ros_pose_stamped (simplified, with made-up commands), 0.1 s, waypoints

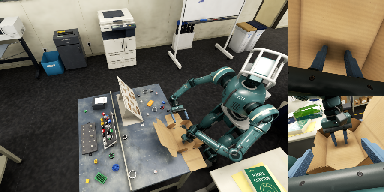R 448 -78 886, 0 96 -27, 100 0 0, 110. L 456 75 775, 0 -8 -100, -100 1 0, 39. Base. Camera 985 564 2009, -20 -65 -73, -96 28 1
right_pose: {position: {x: 0.4476, y: -0.0776, z: 0.8861}, orientation: {x: -0.561, y: -0.564, z: -0.429, w: 0.427}}
right_gripper: {position: 0.1099}
left_pose: {position: {x: 0.4556, y: 0.0752, z: 0.7754}, orientation: {x: 0.703, y: -0.710, z: 0.028, w: 0.028}}
left_gripper: {position: 0.0389}
base: {forward: 0.0000, left: 0.0000, turn_left: 0.000}

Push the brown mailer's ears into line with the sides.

right_pose: {position: {x: 0.4491, y: -0.0783, z: 0.8858}, orientation: {x: -0.562, y: -0.563, z: -0.429, w: 0.428}}
left_pose: {position: {x: 0.4544, y: 0.0752, z: 0.7625}, orientation: {x: 0.704, y: -0.709, z: 0.026, w: 0.035}}
left_gripper: {position: 0.0396}
base: {forward: 0.0003, left: 0.0005, turn_left: 0.000}
